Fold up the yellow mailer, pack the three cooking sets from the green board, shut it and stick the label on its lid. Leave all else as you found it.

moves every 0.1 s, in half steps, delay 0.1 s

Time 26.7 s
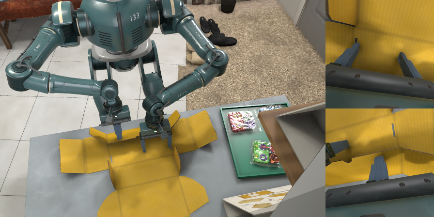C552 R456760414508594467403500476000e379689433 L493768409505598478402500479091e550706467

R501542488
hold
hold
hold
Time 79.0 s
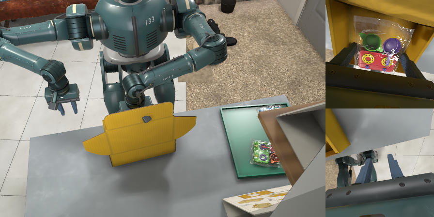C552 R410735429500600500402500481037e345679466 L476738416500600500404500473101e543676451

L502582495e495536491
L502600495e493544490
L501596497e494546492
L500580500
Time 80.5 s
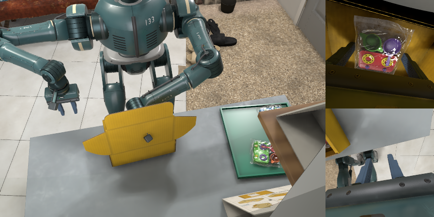C552 R410735429500600500402500481037e345679466 L476766415500600500404500473110e541690449

L500394500e509444509
L508402503500498500500e514442513
L540430513500494500500
L574462525500488500500
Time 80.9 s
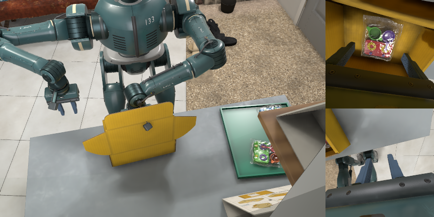C552 R410735429500600500402500481037e345679466 L477745415500600500404500473110e543679451

L591484530501486502500
L595494532503486501500
L598500533502484499500e585496549
L598502533502484499500e583492557
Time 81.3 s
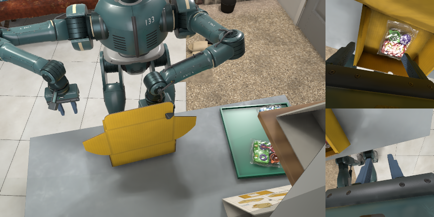C552 R410735429500600500402500481037e345679466 L495740421499600500407499464110e561676458

L598500533500484500500
L599500531500484500500
L600500525502482499500
L601500518502480499500
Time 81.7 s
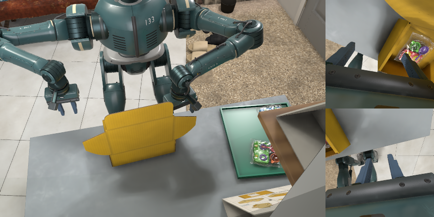C552 R410735429500600500402500481037e345679466 L517740428499600499412499452110e579675472

L602500506501478497500e547506561
L600500494501476497500e536504553
L598502481500474500500
L598502473500472500500
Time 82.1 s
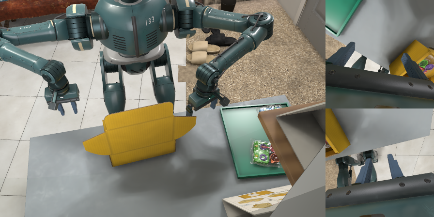C552 R410735429500600500402500481037e345679466 L539740430500600500421500438110e590677486

L597502462502470499500
L594502455502468499500
L592502451499468498500
L591502449499470498500e494500488
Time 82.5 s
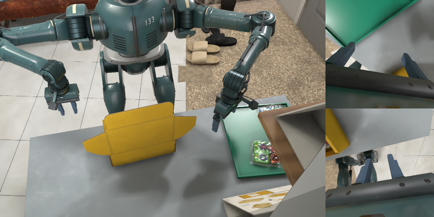C552 R410735429500600500402500482037e345679466 L560740422499600501437500422110e593680490

L589500450499470498500e489498479
L588500448499468498500e485504470
L590502448499468498500e479506463
L590502448499470498500e473508455
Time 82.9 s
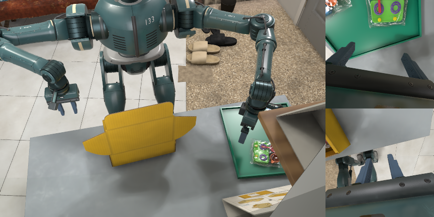C552 R410735429500600500402500481037e345679466 L580741412500600501457500410110e591681486

L583502451499472498500e467510452
L576502455499474498500
L555500467499480498500
L523500484
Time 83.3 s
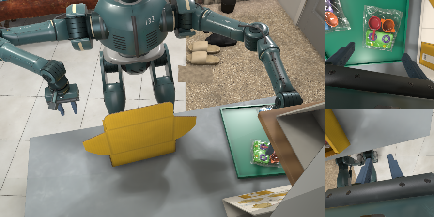C552 R410735429500600500402500481037e345679466 L598741401500600501478501403110e583684475

hold
hold
hold
L501538506500498500500
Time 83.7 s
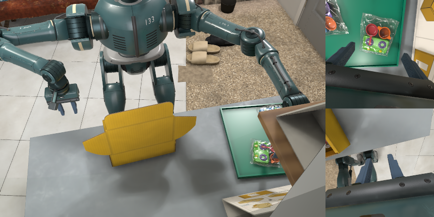C552 R410735429500600500402500481037e345679466 L601741400500600500481500402110e581685472

L503574514
L505588513500498500500
L502580508498498501500
L500564504
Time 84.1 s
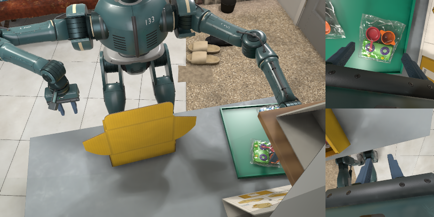C552 R410735429500600500402500481037e345679466 L602754402500600500483500402110e583690474

L501546502
L500524500
L500508500
hold
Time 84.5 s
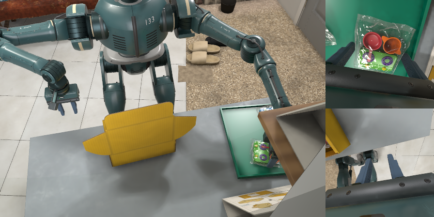C552 R410735429500600500402500481037e345679466 L602764402500600500483500401110e583695474

L500500500500500500484
hold
hold
hold
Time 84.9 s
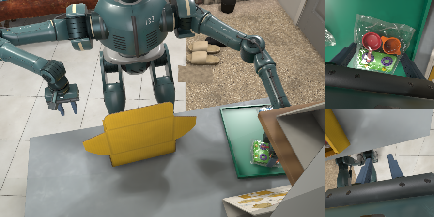C552 R410735429500600500402500482037e345679466 L602764402500600500483500401101e583695474

hold
hold
Re500500500 L496460502e505472504
L488422506500504500500
L463424524500514500500
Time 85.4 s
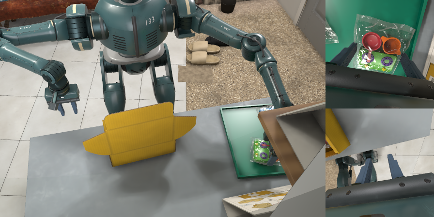C552 R410735428500600500402500481037e345679466 L602758402500600500483500402101e584693475

L437452539502524499500
L423470548502528499500
L418478551501530502500
L416482552501530502500e520484539
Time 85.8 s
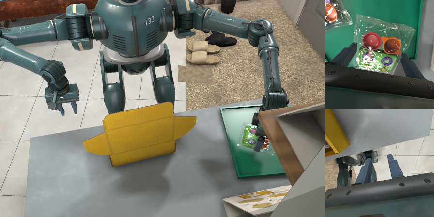C552 R410735429500600500402500481037e345679466 L588748411501600500466500406101e591685485

L416482552501530502500e515482533
L416482552501532502500
L416482552501532502500
L418482551501530502500
